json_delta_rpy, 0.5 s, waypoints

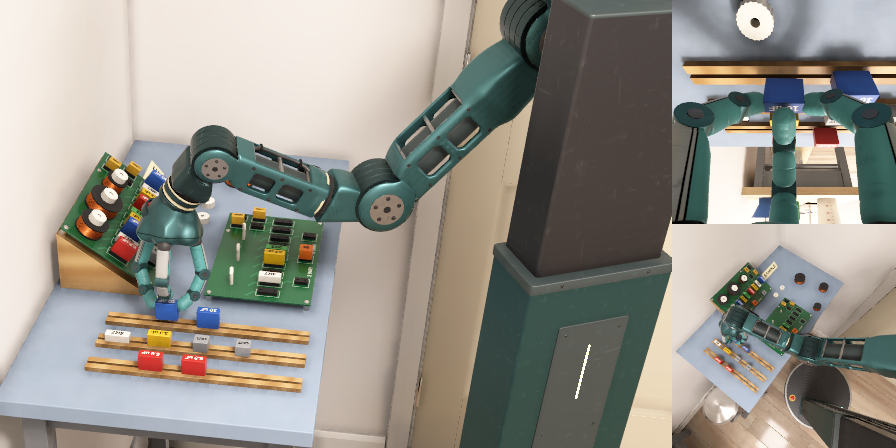R 121 545 52, -34 16 -93, -78 -59 19, 23, tips 0 -25 152, 22 12 151, 8 -4 136. Base. Camera -1089 795 949, 79 -33 -52, -35 -93 7

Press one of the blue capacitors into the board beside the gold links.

{"arm": {"position": {"x": 0.0, "y": 0.2, "z": 4.9}, "grip": 0.00, "thumb": {"thumb_x": 0.0, "thumb_y": 14.3, "thumb_z": -6.9}, "index": {"index_x": -16.5, "index_y": -9.7, "index_z": -7.6}, "middle": {"middle_x": -15.6, "middle_y": 8.9, "middle_z": 10.6}}}
